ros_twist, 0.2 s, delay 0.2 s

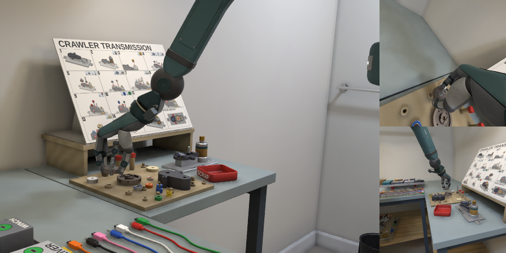R 686 172 57, 3 4 -100, 98 19 3, 16, tips 15 25 124, 15 69 125, 6 44 63. Base. Camera 125 1036 336, 39 -91 -17, -92 -40 5

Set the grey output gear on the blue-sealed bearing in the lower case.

twist: {linear: {x: -0.042, y: -0.203, z: 0.063}, angular: {x: 0.01, y: -0.01, z: -0.29}}
gripper: {position: 0.001}
thumb: {thumb_x: 0.000, thumb_y: 0.000, thumb_z: 0.000}
index: {index_x: 0.000, index_y: 0.000, index_z: 0.000}
middle: {middle_x: 0.000, middle_y: 0.000, middle_z: 0.000}
cmd_vel: {linear: {x: 0.000, y: 0.000}, angular: {z: 0.00}}
